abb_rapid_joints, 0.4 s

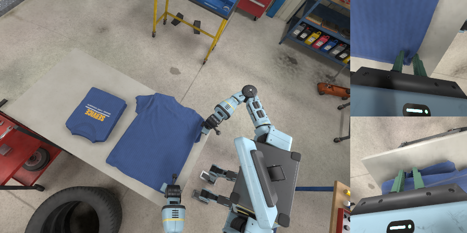R joints 116 57 -102 126 -100 79 72, 403 -241 835, 1 0 -100, 2 100 0, 22. L joints 125 53 -112 118 -95 72 -26, 446 248 834, 2 -1 -100, -100 0 -2, 24. Torso joints 389. Base. Camera 578 301 2043, 5 -40 -91, -88 -45 15
T_ROB_R: MoveAbsJ [115.9,56.7,-102.3,126.1,-99.9,79.3,71.7], vmax, fine, tool0;
T_ROB_R: g_MoveTo 22.2;
T_ROB_L: MoveAbsJ [124.9,53.2,-112.4,117.7,-95.4,71.8,-25.7], vmax, fine, tool0;
T_ROB_L: g_MoveTo 24.0;
Set_torso [388.6];
Set_base [0.0,0.0,0.0];

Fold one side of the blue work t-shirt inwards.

T_ROB_R: MoveAbsJ [115.4,56.5,-102.5,125.4,-99.7,78.9,71.2], vmax, fine, tool0;
T_ROB_R: g_MoveTo 13.6;
T_ROB_L: MoveAbsJ [124.4,52.4,-112.5,116.2,-94.7,72.0,-26.4], vmax, fine, tool0;
T_ROB_L: g_MoveTo 14.0;
Set_base [0.0,-0.2,0.0];
